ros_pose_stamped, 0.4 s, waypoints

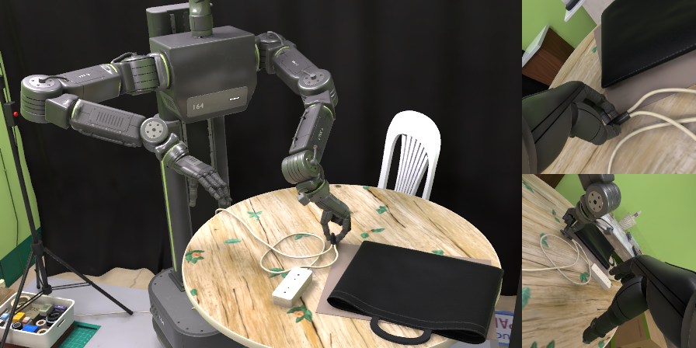R 504 -214 880, 30 4 -95, 78 57 27, 81, tips 13 -10 103, 18 89 104, 3 90 105, -11 90 102, -24 88 86. L 630 53 755, -5 -9 -99, -51 -85 11, 8, tips 13 -28 104, 20 -48 105, 4 -49 105, -9 -36 47, -18 -35 43. Camera 1682 -708 1530, -80 43 -42, 49 87 -4
right_pose: {position: {x: 0.5043, y: -0.2143, z: 0.8795}, orientation: {x: 0.457, y: 0.876, z: 0.087, w: 0.128}}
right_gripper: {position: 0.0806}
right_thumb: {thumb_x: 0.0125, thumb_y: -0.0104, thumb_z: 0.1033}
right_index: {index_x: 0.0178, index_y: 0.0890, index_z: 0.1043}
right_middle: {middle_x: 0.0033, middle_y: 0.0896, middle_z: 0.1053}
right_ring: {ring_x: -0.0105, ring_y: 0.0899, ring_z: 0.1022}
right_little: {little_x: -0.0237, little_y: 0.0878, little_z: 0.0858}
left_pose: {position: {x: 0.6297, y: 0.0527, z: 0.7551}, orientation: {x: 0.962, y: -0.268, z: -0.013, w: 0.051}}
left_gripper: {position: 0.0077}
left_thumb: {thumb_x: 0.0125, thumb_y: -0.0282, thumb_z: 0.1042}
left_index: {index_x: 0.0200, index_y: -0.0480, index_z: 0.1054}
left_middle: {middle_x: 0.0041, middle_y: -0.0490, middle_z: 0.1052}
left_ring: {ring_x: -0.0089, ring_y: -0.0356, ring_z: 0.0473}
left_little: {little_x: -0.0182, little_y: -0.0348, little_z: 0.0429}

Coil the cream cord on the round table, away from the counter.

right_pose: {position: {x: 0.5041, y: -0.2138, z: 0.8798}, orientation: {x: 0.457, y: 0.876, z: 0.087, w: 0.129}}
left_pose: {position: {x: 0.5973, y: 0.0809, z: 0.8200}, orientation: {x: 0.963, y: -0.263, z: -0.014, w: 0.051}}
left_gripper: {position: 0.0000}
left_thumb: {thumb_x: 0.0157, thumb_y: -0.0484, thumb_z: 0.0961}
left_index: {index_x: 0.0179, index_y: -0.0366, index_z: 0.1009}
left_middle: {middle_x: 0.0048, middle_y: -0.0397, middle_z: 0.1006}
left_ring: {ring_x: -0.0091, ring_y: -0.0358, ring_z: 0.0471}
left_little: {little_x: -0.0179, little_y: -0.0347, little_z: 0.0429}
